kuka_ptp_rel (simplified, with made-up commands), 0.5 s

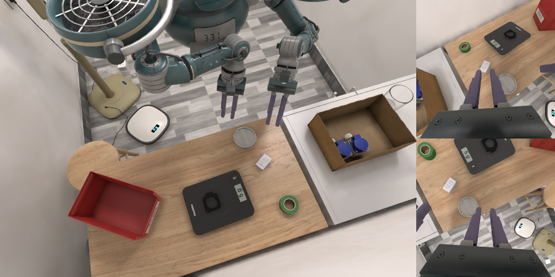R joints 95 5 -95 109 78 -98 -47, 306 -16 162, 31 -18 -93, -50 -87 0, 20. L joints 20 39 -24 136 -143 82 20, 379 115 162, 63 -36 -69, -50 -87 0, 20. Torso joints 538. Camera 651 -150 838, -38 6 -92, 29 96 -6

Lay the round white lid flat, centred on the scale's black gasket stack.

R: PTP_REL {A1 0.83, A2 0.07, A3 0.80, A4 -0.01, A5 1.02, A6 -0.52, A7 -0.25}
L: PTP_REL {A1 1.26, A2 -0.18, A3 0.41, A4 0.40, A5 0.98, A6 1.49, A7 0.33}
SET_torso({t1 -35.5})
